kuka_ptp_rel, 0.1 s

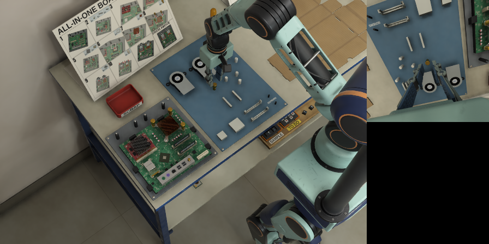R joints -18 46 -17 105 23 33 -13, 511 45 69, -1 1 -100, 0 100 1, 28. Torso joints 430. Base. Camera -184 678 1521, 38 -27 -88, -61 -80 -2

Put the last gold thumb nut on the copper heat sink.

PTP_REL {A1 -0.36, A2 0.70, A3 -0.19, A4 0.24, A5 0.72, A6 -0.91, A7 -0.45}
